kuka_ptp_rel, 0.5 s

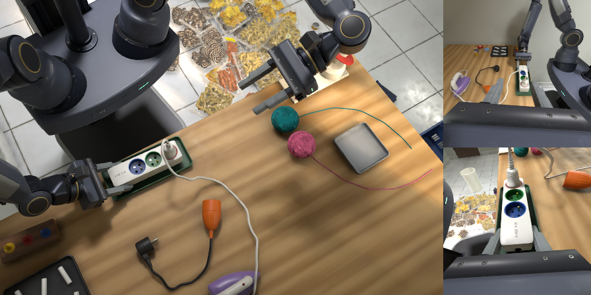R joints 30 33 5 124 53 42 29, 376 -146 28, 17 80 -58, 98 -22 -1, 54. L joints 29 35 37 71 22 91 -101, 492 140 292, -21 -87 -45, -97 26 -4, 54. Torso joints 454. Camera 705 -193 960, -23 29 -93, 65 76 8

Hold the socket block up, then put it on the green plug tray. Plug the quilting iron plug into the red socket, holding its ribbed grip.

R: PTP_REL {A1 -0.10, A2 0.43, A3 -0.05, A4 0.05, A5 0.31, A6 -0.85, A7 -0.26}
R: GRIP(68.7)
